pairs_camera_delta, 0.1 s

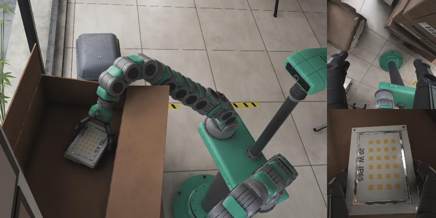R -273 120 1336, -35 90 27, -91 -39 13, 118, tips 0 -69 146, 12 66 147, -12 67 146. L 115 521 1271, -14 57 81, -57 -71 41, 126, tips 0 75 145, 12 -74 147, -12 -74 147. Camera 2471, 14 -57 -81

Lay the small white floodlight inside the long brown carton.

R: position x=+3 y=+3 z=+9 rotation rx=+1.3 ry=+0.4 rz=-0.8 grip=-15 thumb thumb_x=+0 thumb_y=+34 thumb_z=+4 index index_x=+0 index_y=-32 index_z=+3 middle middle_x=+0 middle_y=-33 middle_z=+4 | L: position x=+0 y=+0 z=+0
